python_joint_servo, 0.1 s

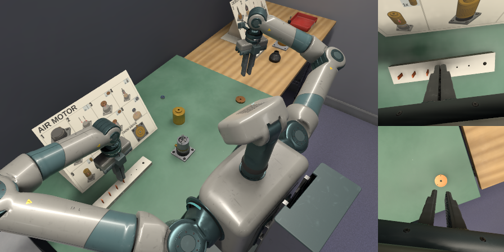R joints 126 80 -101 110 -75 111 -127, 443 -519 1036, 0 0 -100, -37 -93 0, 19. L joints 119 43 -115 130 -77 74 -90, 458 193 911, 0 0 -100, 17 -98 0, 2. Torso joints 594. Camera -106 389 1802, 48 -47 -74, -69 -72 1
right.servo_j([2.201, 1.398, -1.756, 1.914, -1.311, 1.938, -2.208])
right.gripper.move(0.019)
left.servo_j([2.076, 0.747, -2.011, 2.266, -1.336, 1.283, -1.563])
left.gripper.move(0.002)
torso.move(0.594)

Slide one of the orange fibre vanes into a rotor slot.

right.servo_j([2.200, 1.399, -1.756, 1.916, -1.312, 1.937, -2.208])
left.servo_j([2.132, 0.743, -1.985, 2.248, -1.260, 1.316, -1.587])
left.gripper.move(0.000)
torso.move(0.595)
